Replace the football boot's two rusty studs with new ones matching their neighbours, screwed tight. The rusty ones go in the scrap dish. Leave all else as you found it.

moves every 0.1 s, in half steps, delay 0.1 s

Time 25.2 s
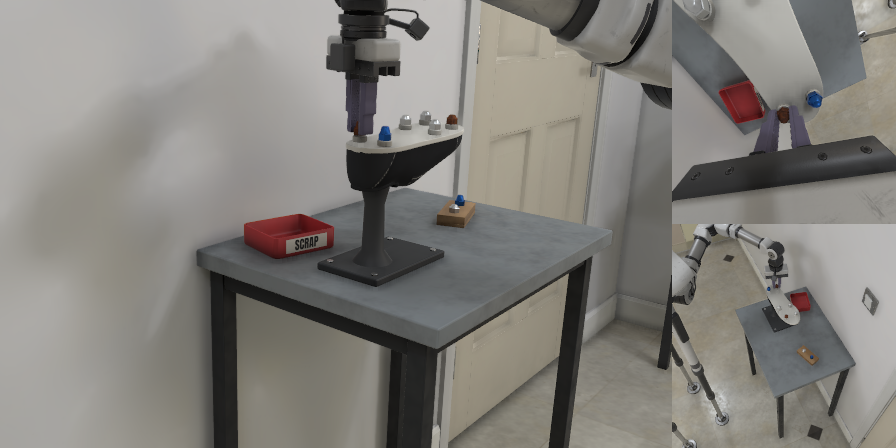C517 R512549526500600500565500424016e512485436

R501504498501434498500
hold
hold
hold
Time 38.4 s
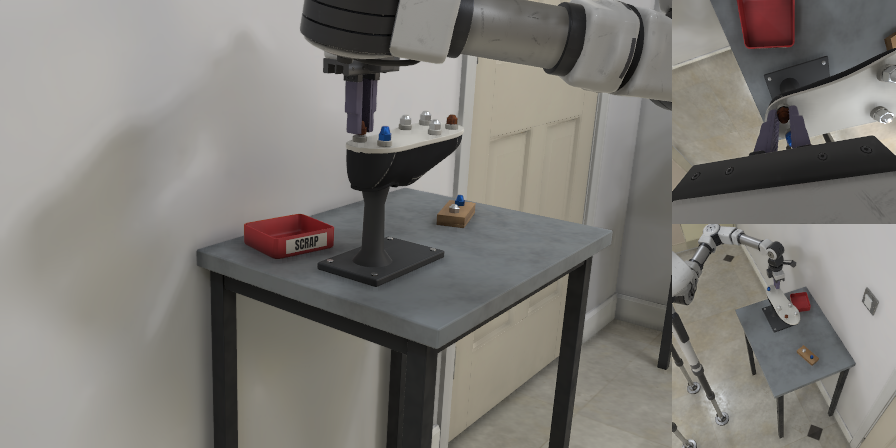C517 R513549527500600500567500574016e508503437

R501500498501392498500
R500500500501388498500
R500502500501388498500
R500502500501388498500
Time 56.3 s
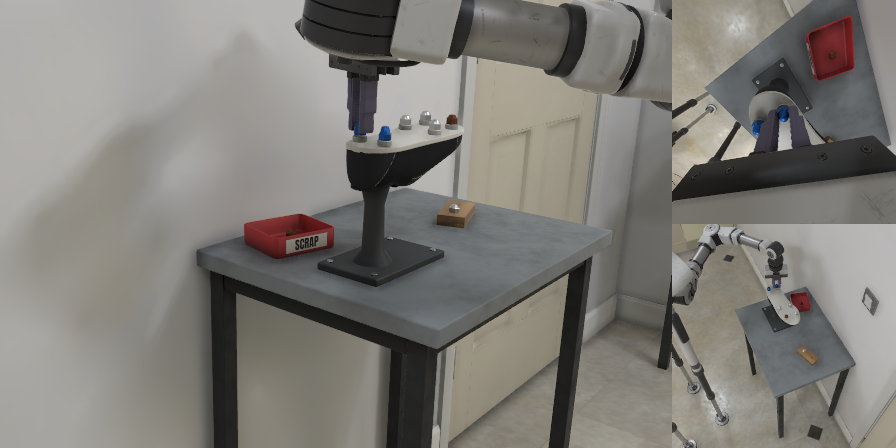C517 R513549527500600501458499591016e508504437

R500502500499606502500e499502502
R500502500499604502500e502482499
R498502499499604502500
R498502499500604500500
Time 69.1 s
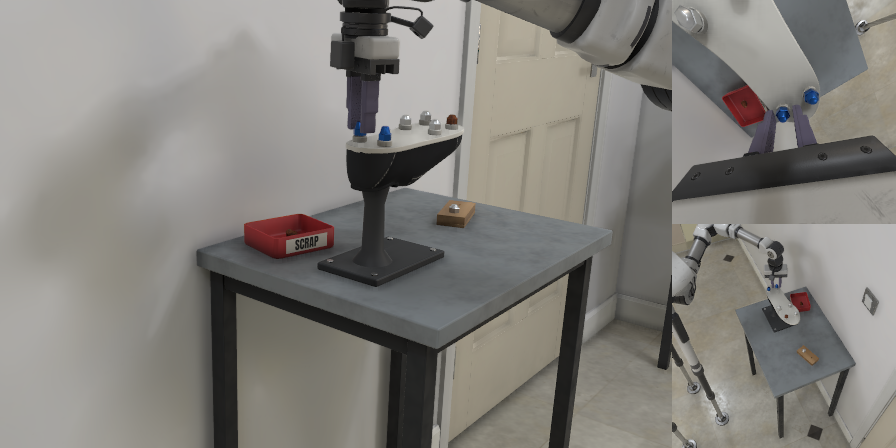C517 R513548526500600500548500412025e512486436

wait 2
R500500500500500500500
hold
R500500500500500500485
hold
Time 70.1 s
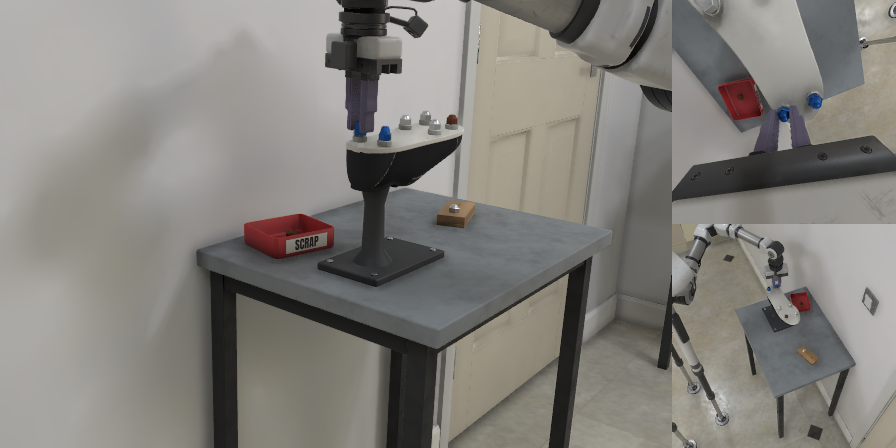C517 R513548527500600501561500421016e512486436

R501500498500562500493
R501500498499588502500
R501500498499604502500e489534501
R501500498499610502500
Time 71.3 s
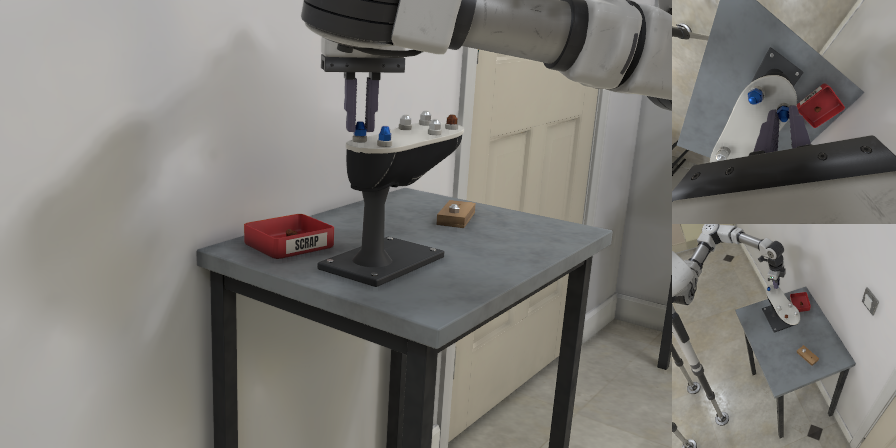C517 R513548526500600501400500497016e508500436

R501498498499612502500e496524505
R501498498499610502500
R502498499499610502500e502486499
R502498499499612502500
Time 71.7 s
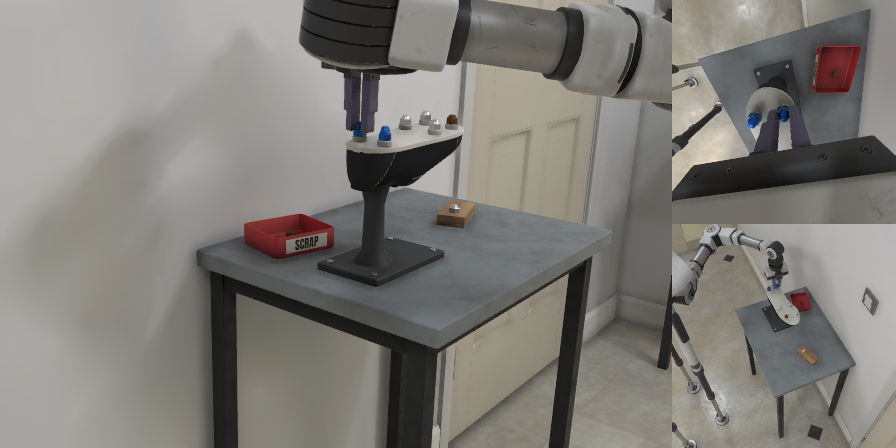C517 R512549526500600500430500572016e507505437

R502498499499612502500
R502498499500612500500
R502498499500612500500e499506504
R502498499499612502500e502480499
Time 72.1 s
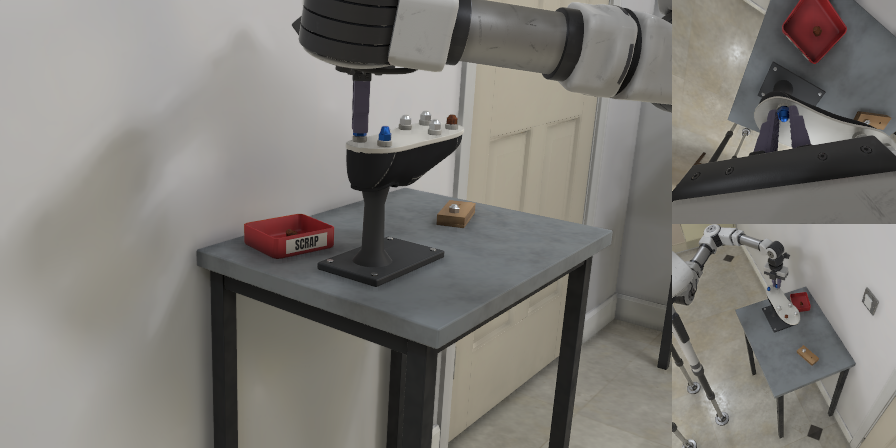C517 R512549526500600500507500600016e507505437

R502498499499610502500
R502498499499610502500
R501498498500612500500
R501498498499612502500
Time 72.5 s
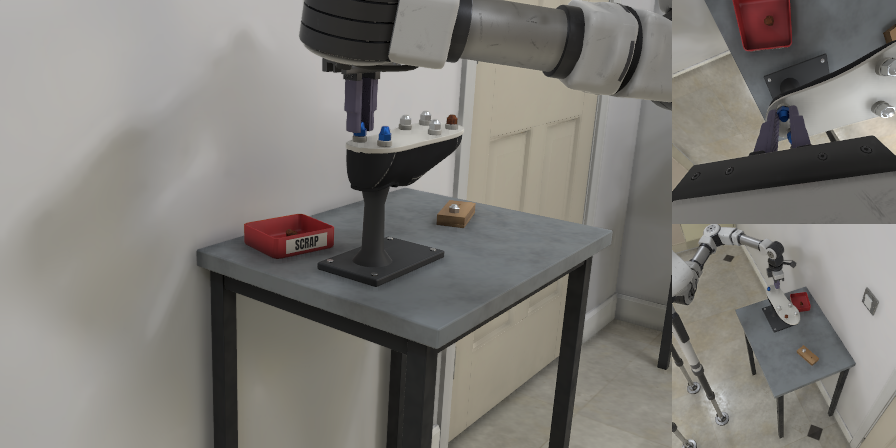C517 R513549527500600501578499562016e507504437

R501498498499586502500
R501498498499542502500
hold
hold
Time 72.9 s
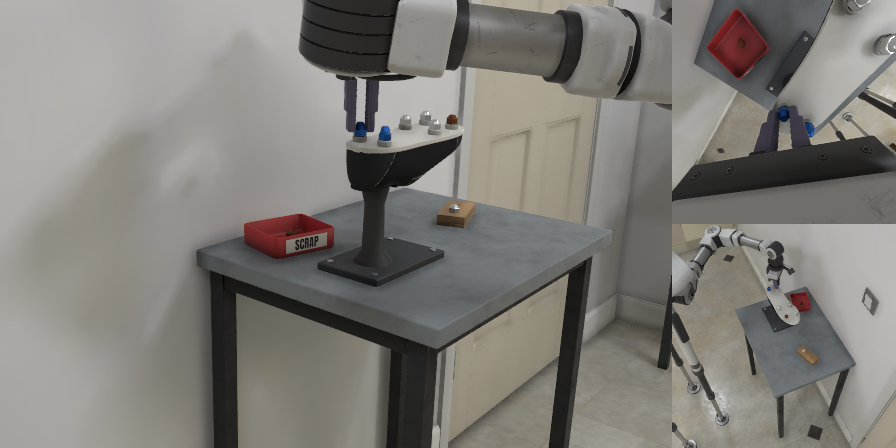C517 R513549527500600501599500517016e507507438

R501498498498498499510
R501498498498498499509
R501498498500496500500
R501498498500490500500
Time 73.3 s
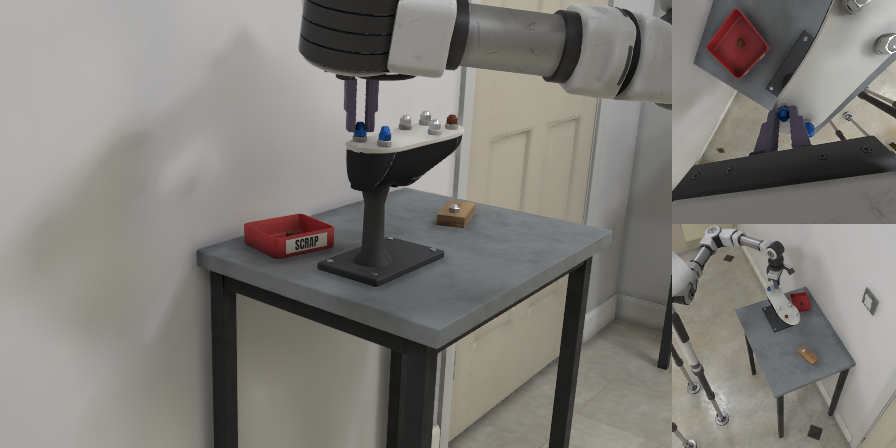C517 R513549526500600500599500517021e507507438

R500500500500472500500
R500502500498452499500
R500500500498424499500
R500500500500402500500
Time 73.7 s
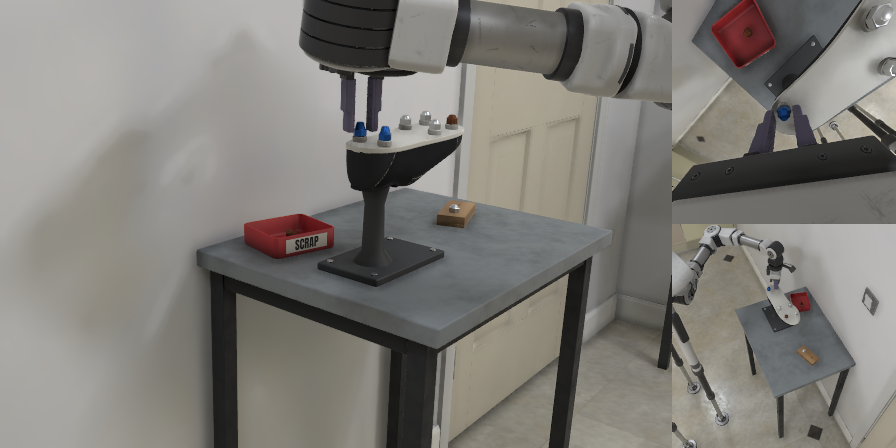C517 R513548526500600500590500543025e507506437

R500502500500392500500
R500500500501388498500
R500500500501388498500
R500500500500390500500
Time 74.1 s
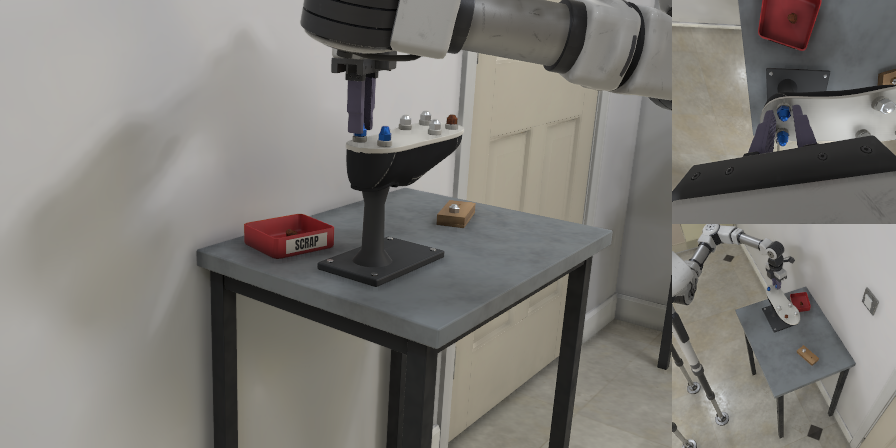C517 R513548526500600500531500595025e508502437

R500500500500390500500
R500500500501388498500
R500502500501388498500
R501502498500388500500
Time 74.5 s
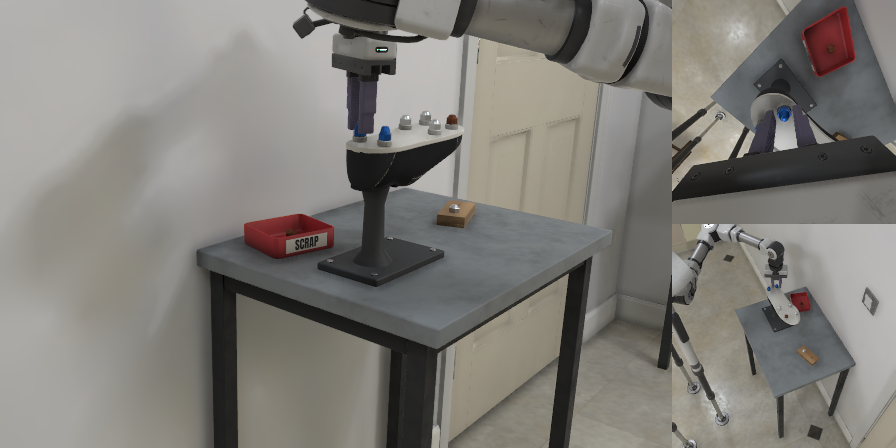C517 R513549526500600500450500587025e509497436

R500500500500388500500
R500500500501390498500
R500500500501390498500
R500500500500388500500
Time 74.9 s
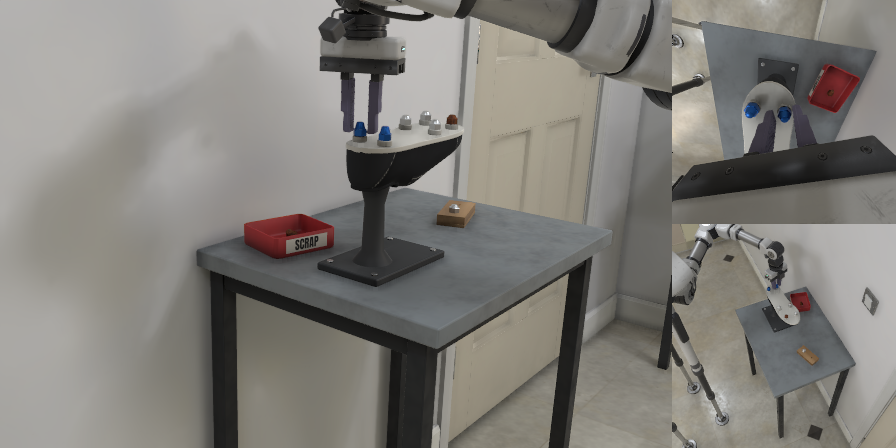C517 R513549526500600500402500522025e510491436

R500500500500388500500e508476500
R502500501500390500500e504488499
R500502500500390500500e498506499
R500500500501390498500
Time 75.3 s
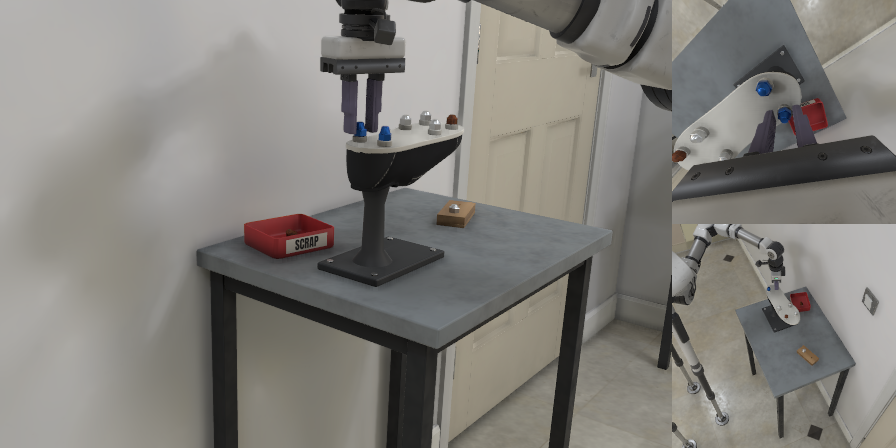C517 R513549526500600500413500451025e512486436

R500500500501388498500e504488499
R500500500500388500500e499502502
R500500500500390500500
R500500500500390500500e500500500
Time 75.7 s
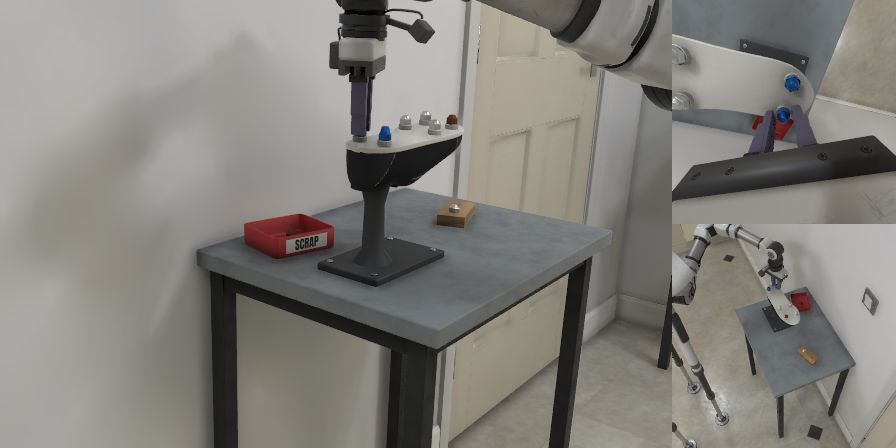C517 R513549526500600500488500401025e512486436

R500500500500388500500e498508501
R502502501501396498500
R500500500501434498500
hold
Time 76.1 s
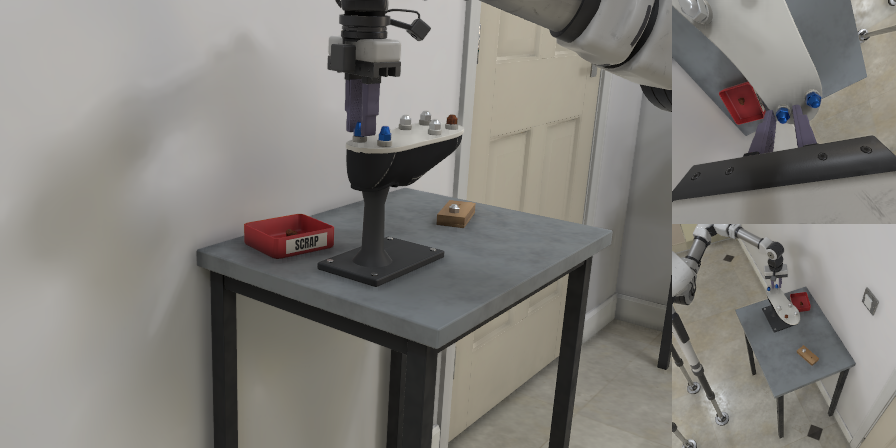C517 R513549526500600500561500421025e512486436

R500500500
hold
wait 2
R500502500
R500504500
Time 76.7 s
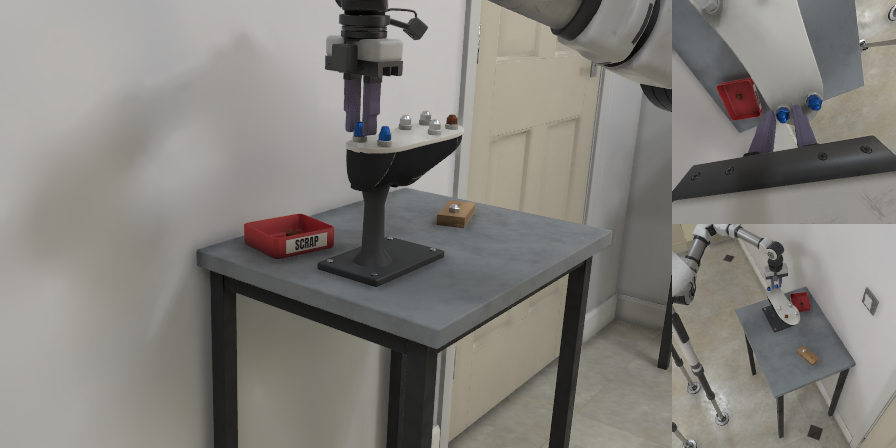C517 R513549526500600501564500423025e512485436

hold
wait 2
R500500500500500500475
hold
R500500500500504500500
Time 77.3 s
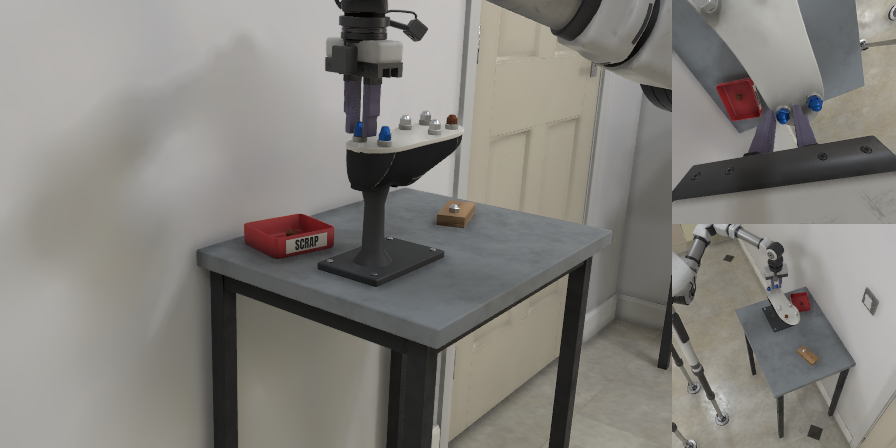C517 R513550526500600501564500423025e512485436

R500500500500508500500
R501500498498526499500
R501500498498548499500
R501500498499576502500
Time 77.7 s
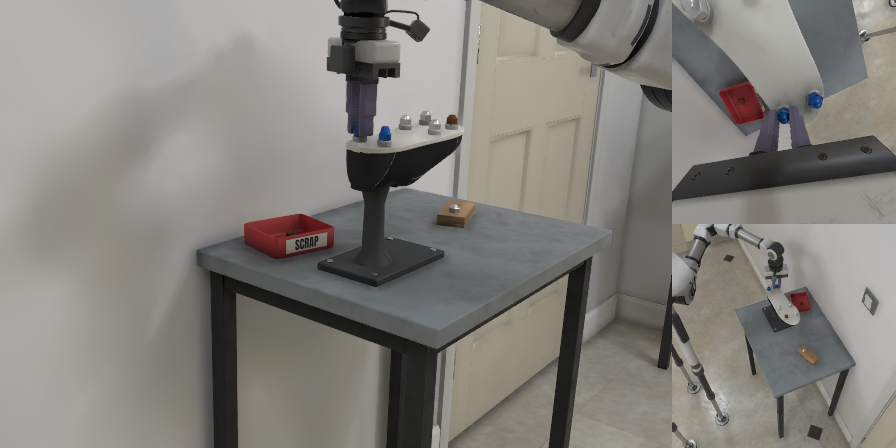C517 R513550527500600501556500417016e512486436

R501500498499598502500
R501500498499608502500e489534501
R501500498499610502500
R501498498499610502500
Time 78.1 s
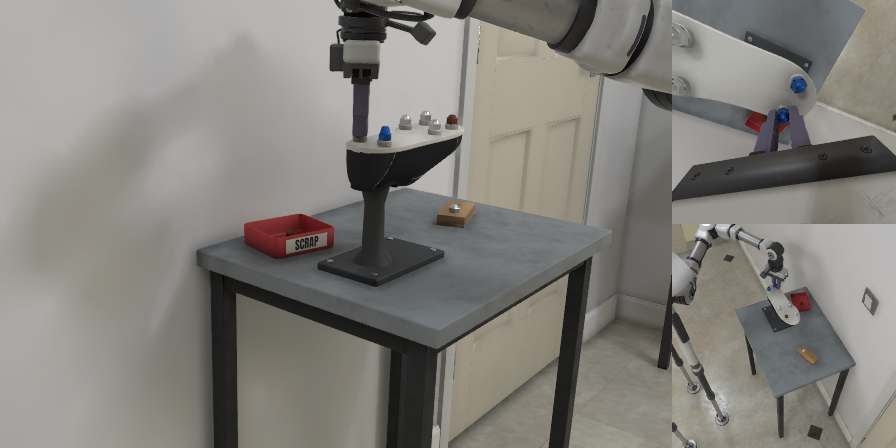C517 R513550526500600500483500402016e510491436

R501498498499610502500
R501498498499610502500
R500498500499610502500
R500498500499610502500
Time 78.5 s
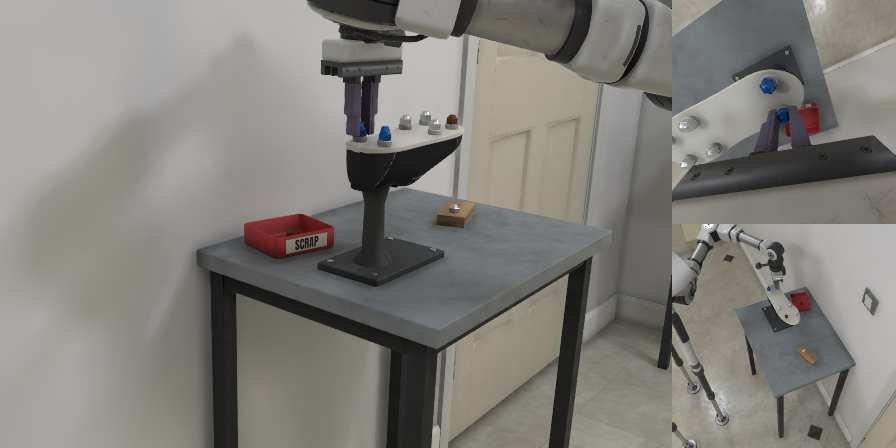C517 R513550526500600500416500446016e509497436

R500498500499610502500
R501498498499610502500
R500498500502610501500
R502498501501610502500
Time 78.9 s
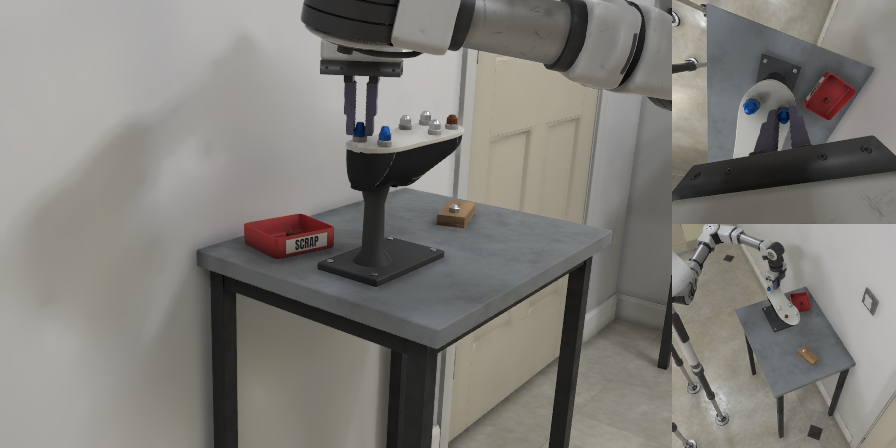C517 R513550526500600500403500525016e508501437

R502498501501610502500e497522503
R502498501500610500500
R502498499500610500500
R502498499500610500500e502482499
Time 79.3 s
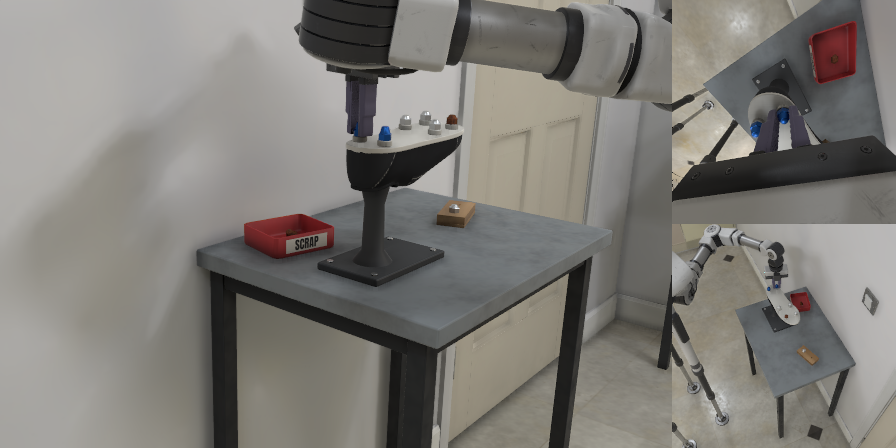C517 R512550526500600500444500583016e507505437

R502498499499610502500
R502498499499610502500
R502498499500606500500
R502498499500582500500
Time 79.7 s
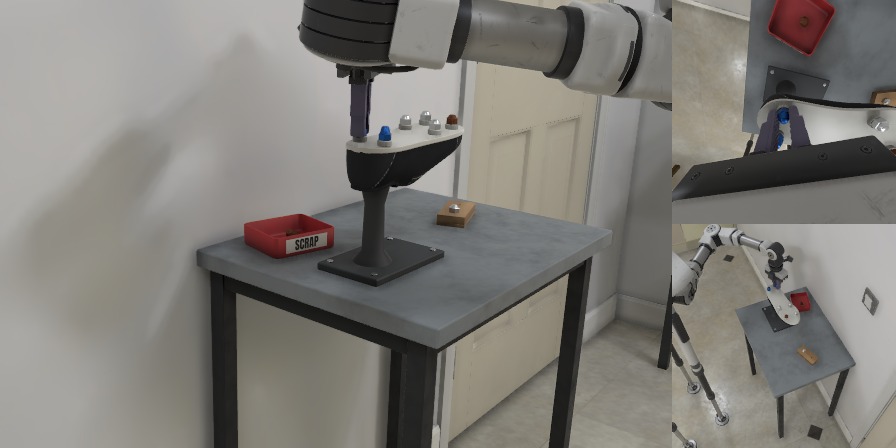C517 R512550526500600500523500597016e507505437

R502498499500554500500
R502498499500540500500
R502498499499538502500
R502498499500540500500e503476497
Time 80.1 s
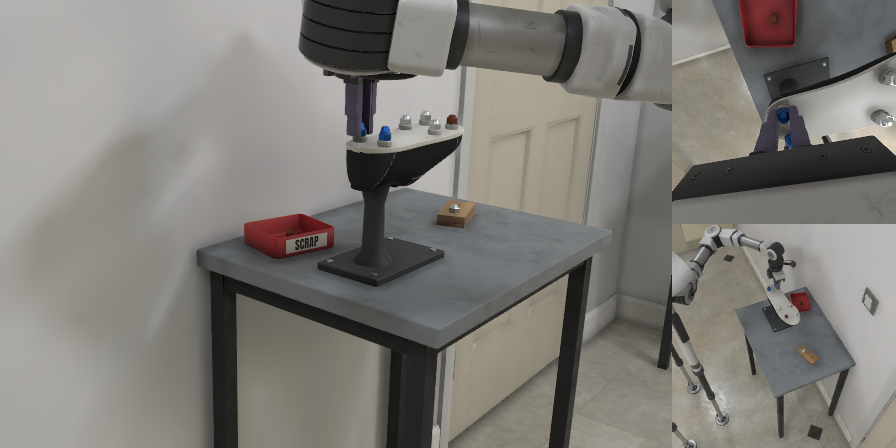C517 R513550527500600500568500573016e507507438

R502498499500540500500e504470493
R502498499500538500500
R501498498500538500500
R502498499500538500500
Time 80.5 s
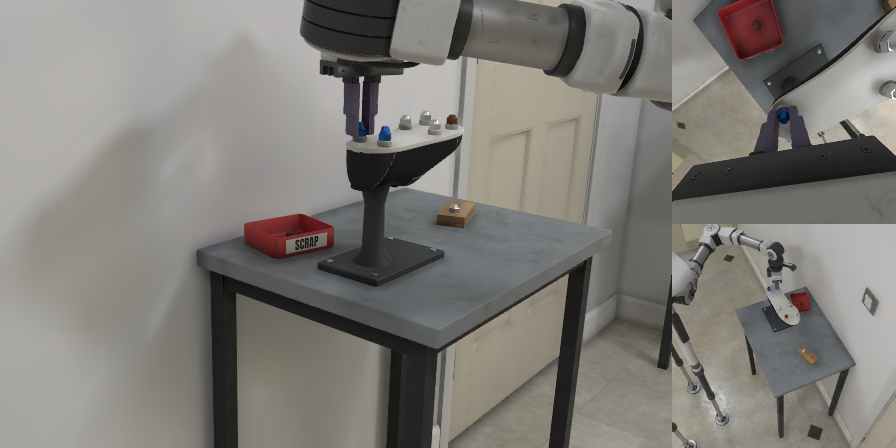C517 R513550527500600500587500550016e508504437

R502498499500538500500
R502498499500538500500
R501498498499536502500
R501498498499522502500
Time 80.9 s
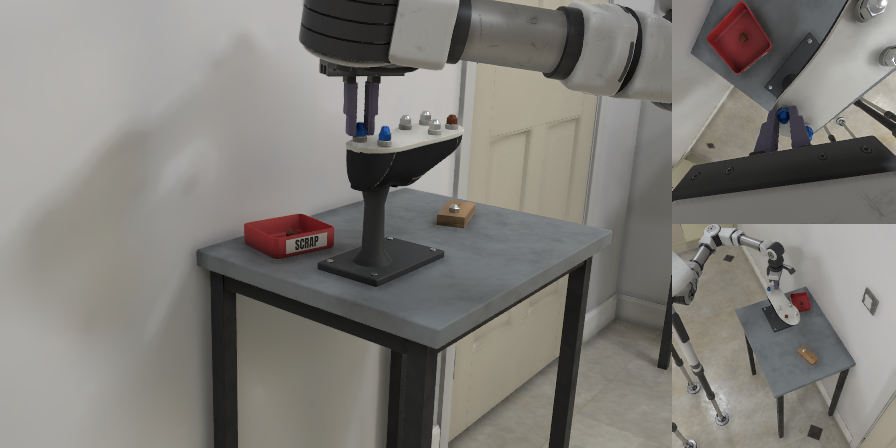C517 R513550527500600500597500523016e507505437

hold
R501498498500500500500
hold
R501498498500500500510
R501498498500498500509
hold
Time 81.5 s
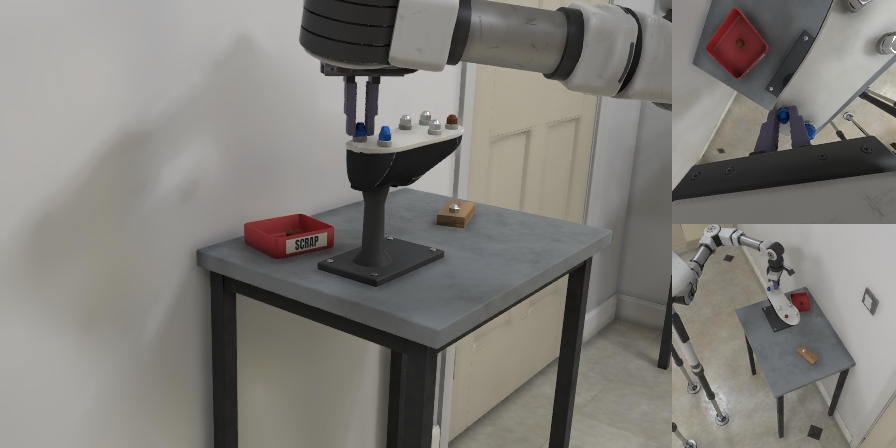C517 R513550527500600500599500516016e507505437

R501498498500496500500
R500500500500490500500
R500500500500472500500
R500500500500452500500
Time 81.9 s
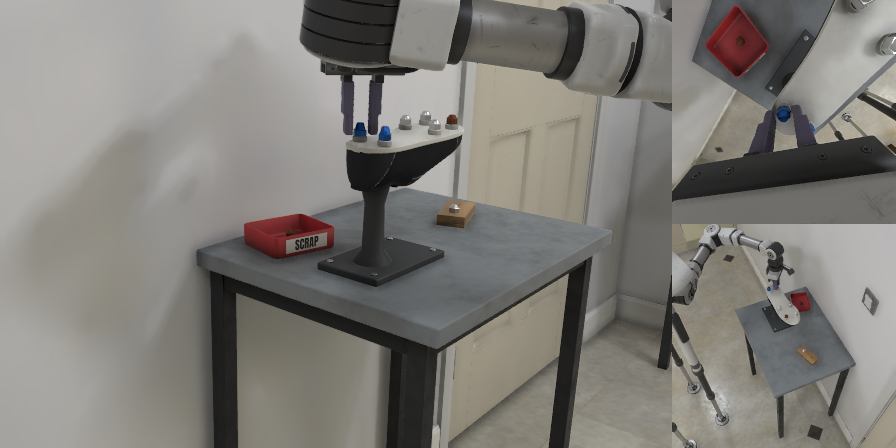C517 R513549526500600500598500519025e507505437

R500500500500424500500
R500500500501402498500
R500500500501392498500
R500500500501388498500
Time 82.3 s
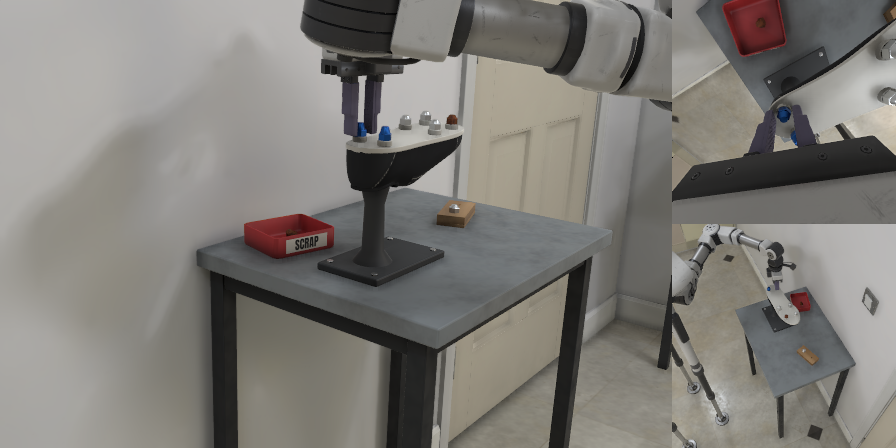C517 R513549526500600500574500567025e508502437

R500498500498388499500
R500498500499390498500
R500500500501390498500
R500500500500388500500
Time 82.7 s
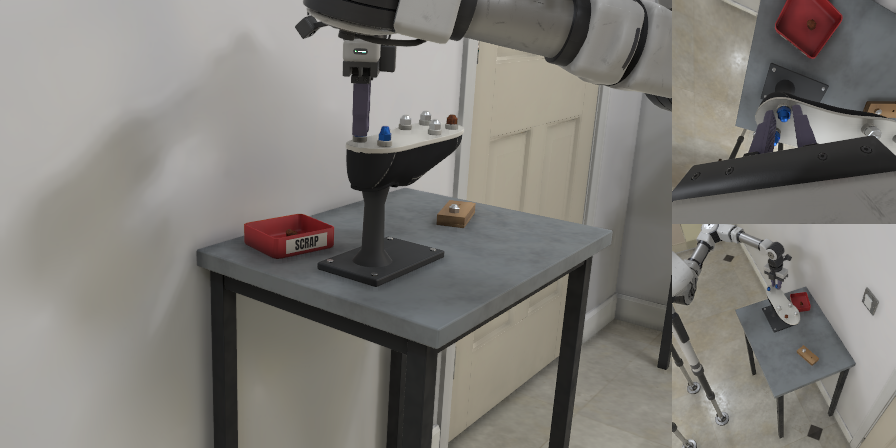C517 R513549526500600500500500600025e509497436

R502500501500388500500
R500500500500390500500
R500500500501390498500
R500500500501388498500
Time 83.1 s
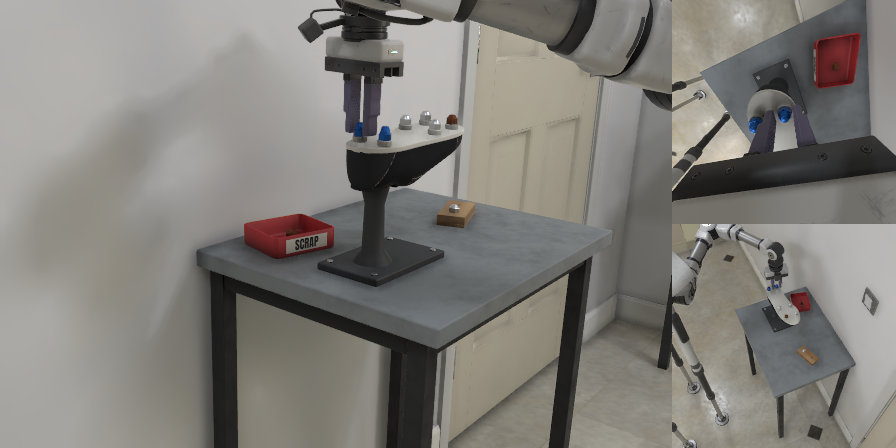C517 R513549526500600500426500567025e510491436

R500500500500388500500
R500500500500390500500e508476500
R500500500500390500500e499504498
R500498500501388498500
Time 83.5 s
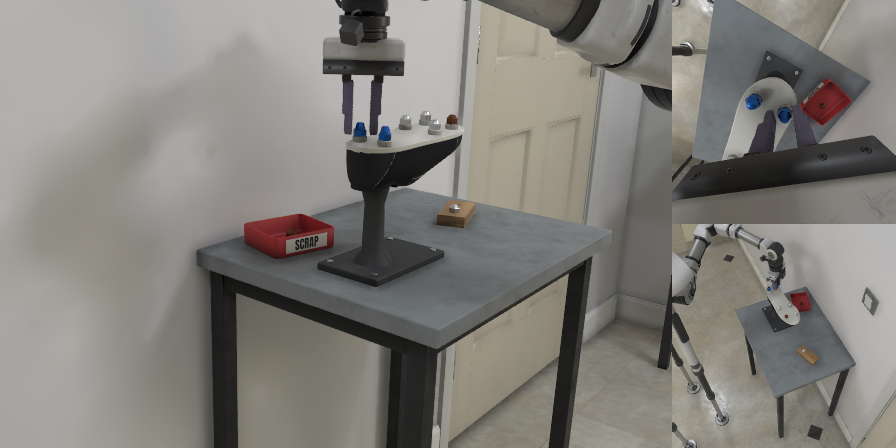C517 R513549526500600500400500491025e512485436

R500500500501388498500e502496501
R500500500500388500500e498506499
R502500501500390500500
R500500500500390500500e499500502
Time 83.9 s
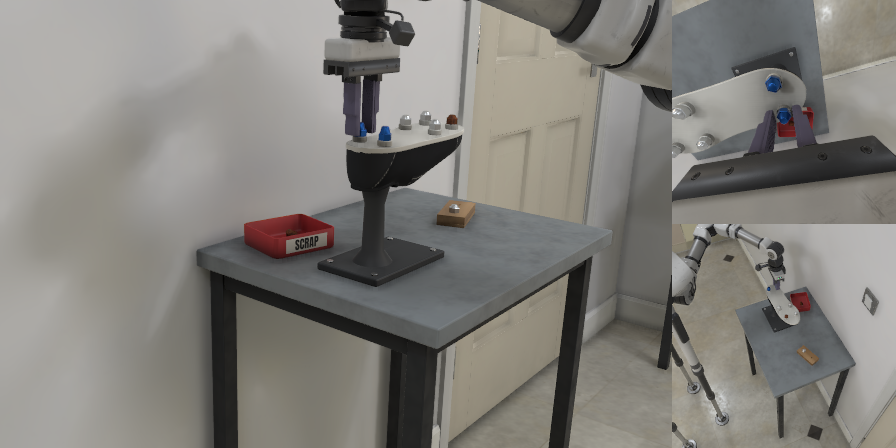C517 R513549526500600500441500420025e512486436

R500498500500388500500e496512501
R500500500501388498500
R500500500501390498500e500502500
R500500500500396500500e498506501
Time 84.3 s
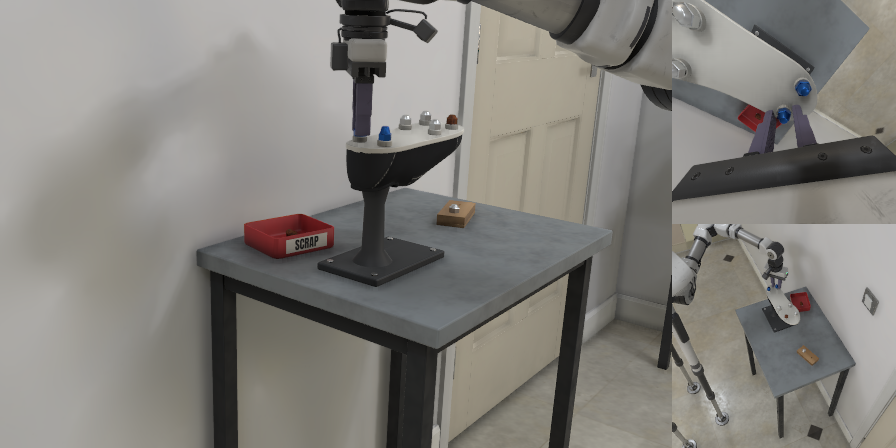C517 R513549526500600500520500402025e512486436

R500500500500434500500
hold
hold
hold
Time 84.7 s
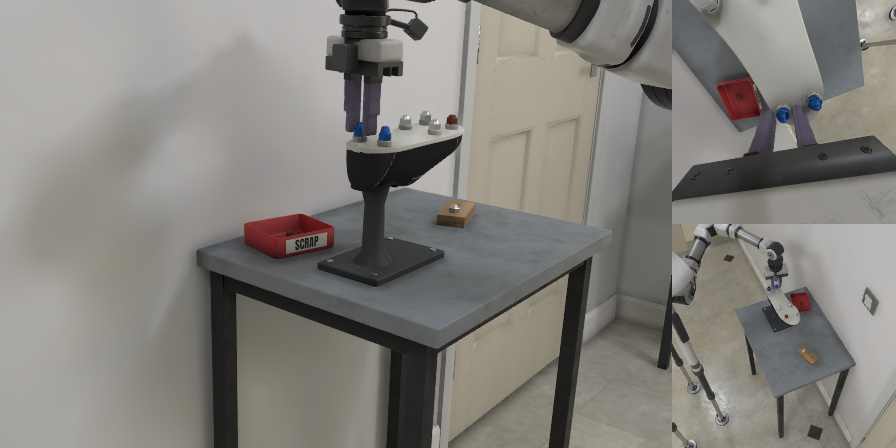C517 R513549526500600501564501423025e512486436

R500500500500500500475
R500500500500502500500
R500500500500504500500
R500500500498508499500
R501500498498526499500
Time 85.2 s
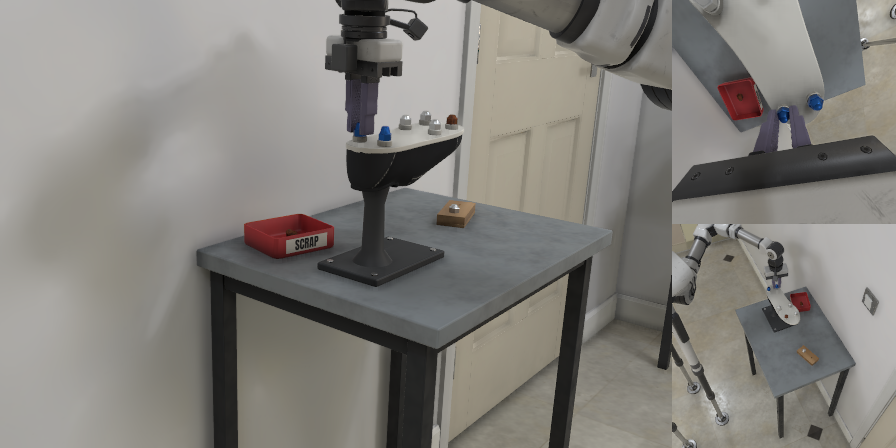C517 R513549527500600501563501422016e512486436

R501500498500540500500
R501500498500530500500
R501500498498514499500
R501500498498520499500
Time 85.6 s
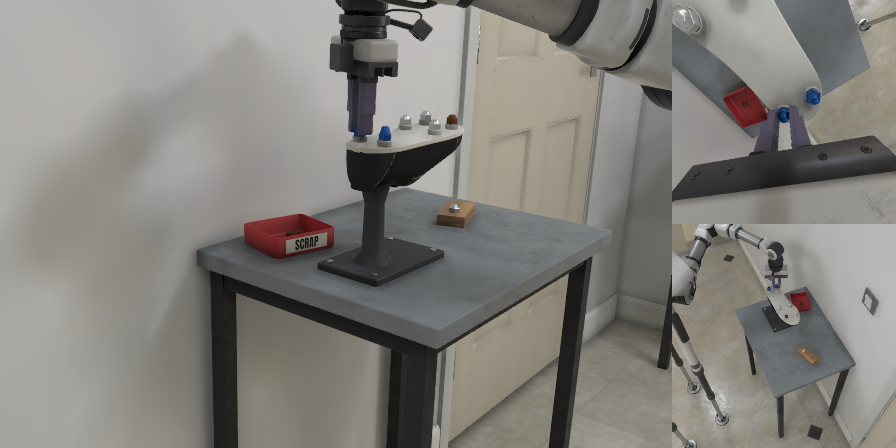C517 R513549527500600501546501411016e511488436

R501500498500536500500
R501500498500544500500
R501500498498546499500
R501500498500546500500
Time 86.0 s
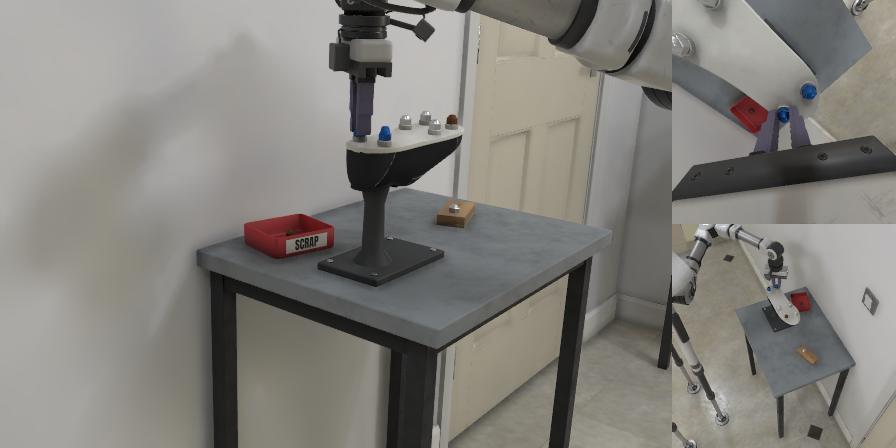C517 R513549527500600501524501403016e511490436

R501500498500544500500
R501500498499544502500
R501500498499546502500
R501500498500546500500
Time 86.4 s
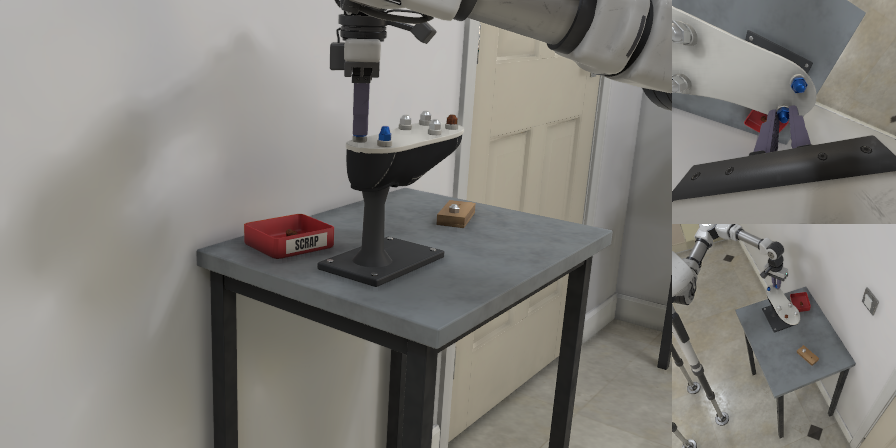C517 R513549526500600501495501400016e510492436

R501500498500544500500
R501500498499544502500
R501500498499546502500
R501500498500546500500
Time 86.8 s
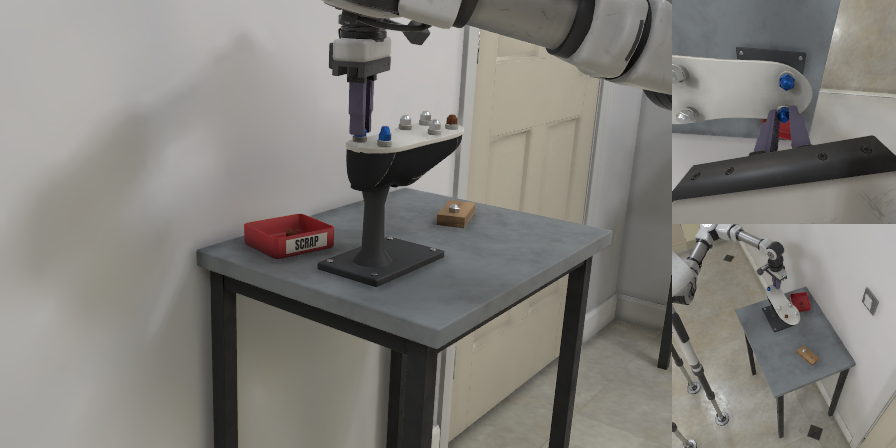C517 R513549526500600501459501409016e510494436

R500500500500492500500
hold
hold
hold
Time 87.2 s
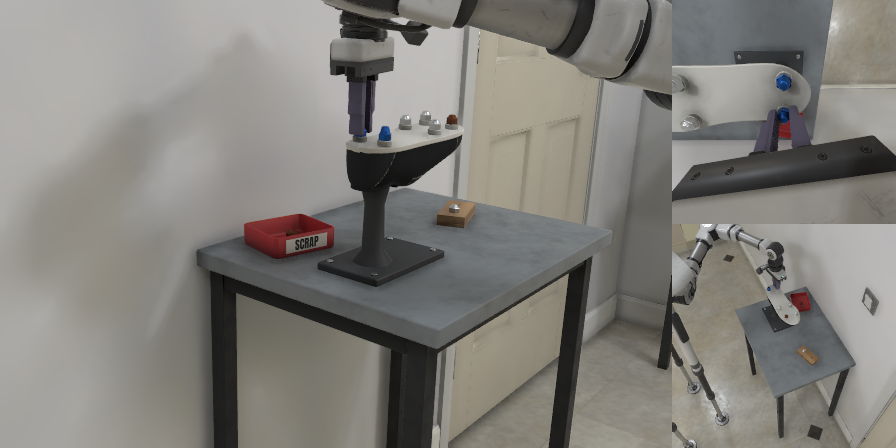C517 R513549526500600501455500411016e510494436

hold
R500500500500504500500
R500500500500508500500
R500500500500508500500
hold
R500500500500506500500
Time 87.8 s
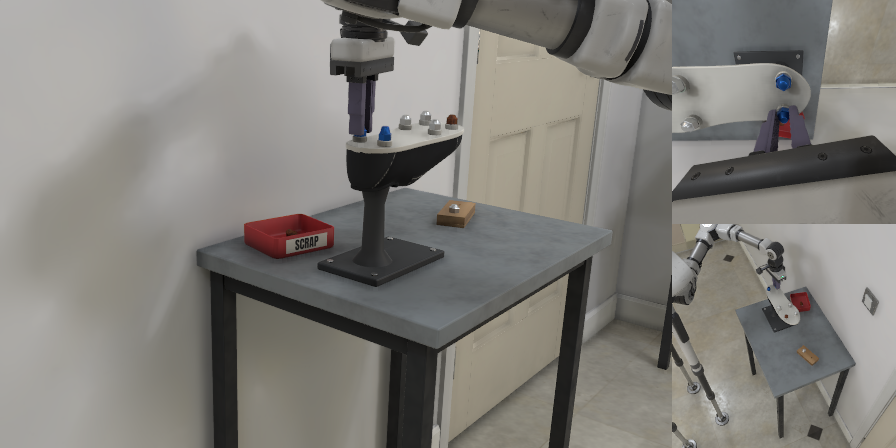C517 R513549526500600501454500411016e510494436

hold
R500500500500506500512
R500500500500504500500
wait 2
R500496500
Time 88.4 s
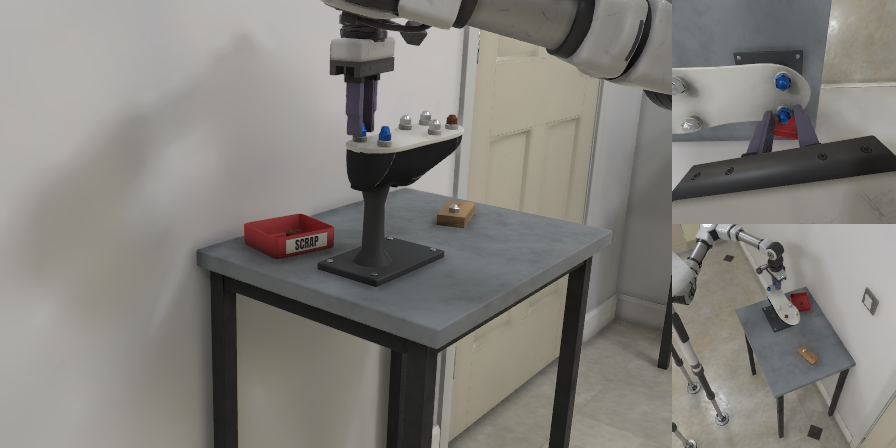C517 R513549526500600500453500412028e509494436

R500486500
R502474501500502500500
R508466507500508500500
R518464516500514500500
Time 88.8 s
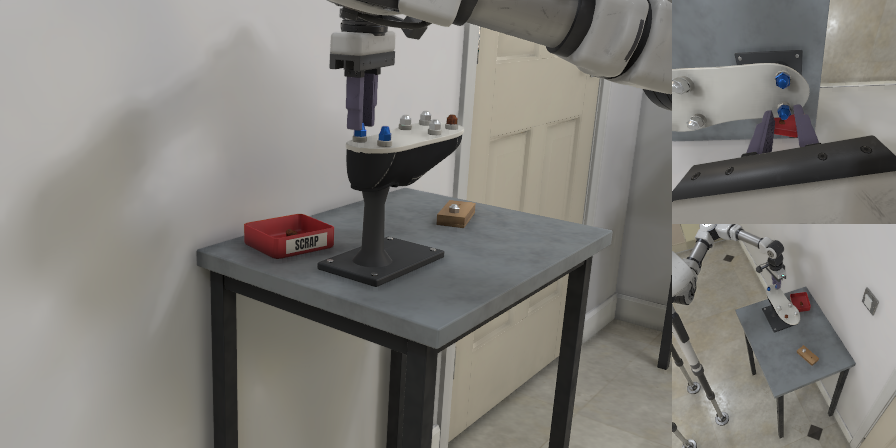C517 R513546526500600501452500412028e510493436

R538470532500524500500
R557476548500532500500
R565484555500534500500
R567490556500534500500
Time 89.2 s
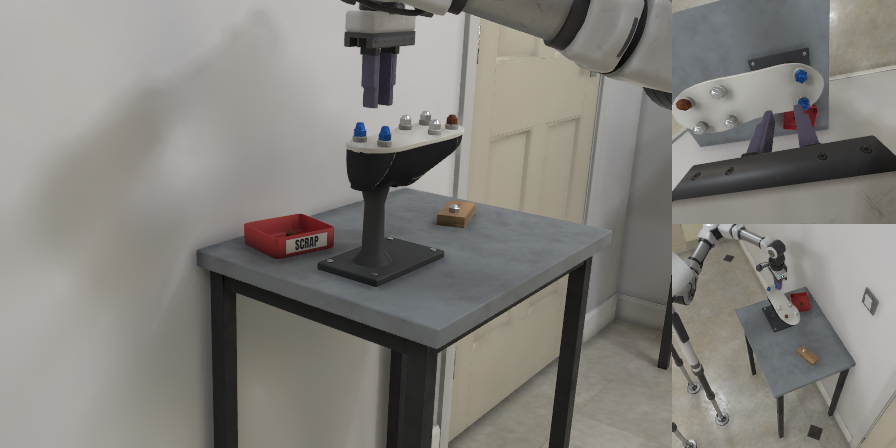C517 R521539533500600501437501422028e510490444

R569494556500536500500
R568496558500536500500
R568500558500534500500
R567502556500534500500e511510574
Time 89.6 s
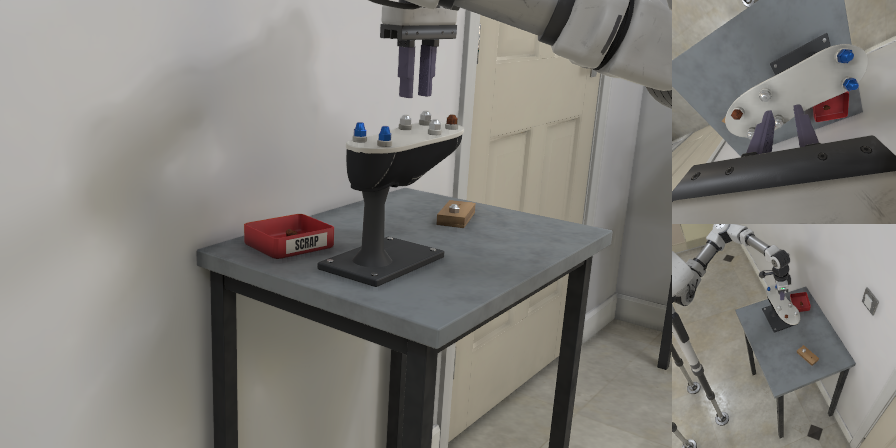C517 R535538546500600500419500441028e511488459

R560506549500532500500
R550510542500526500500
R532512526500518500500
R515512513501514498500
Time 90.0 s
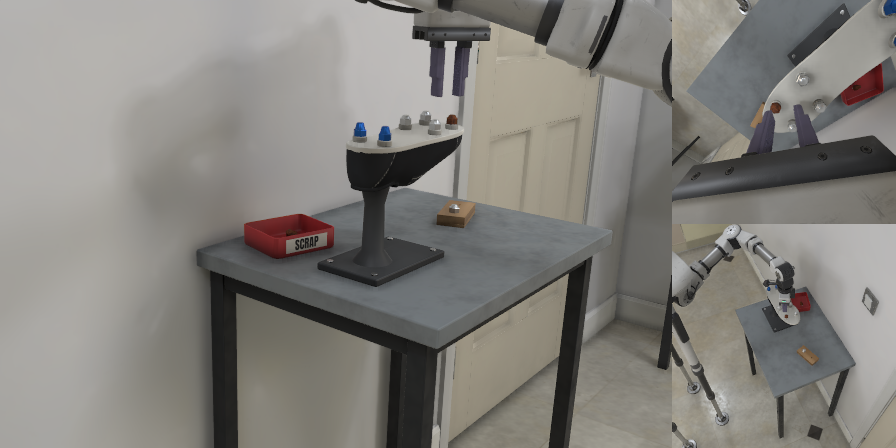C517 R548539557500600500408500462028e514490474

R505508506501532498500
R501504502502556501500
R500500500502568501500
R499500498500564500500
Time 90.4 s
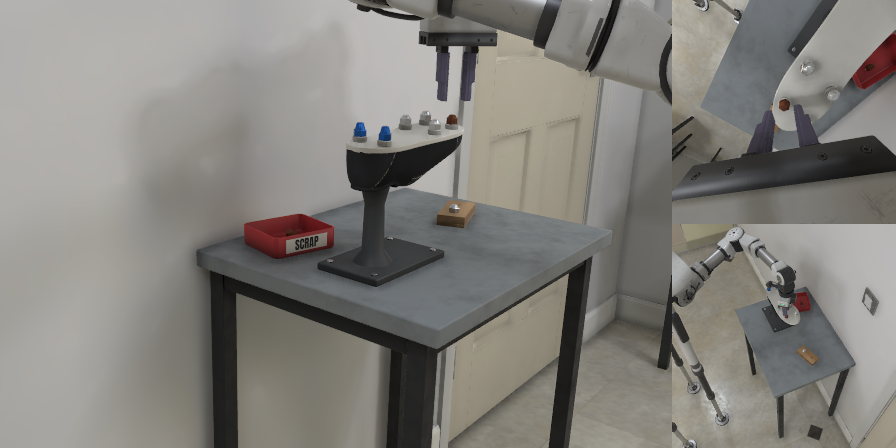C517 R550541559500600500401500486028e514493477

R498500499500540500500
hold
hold
hold
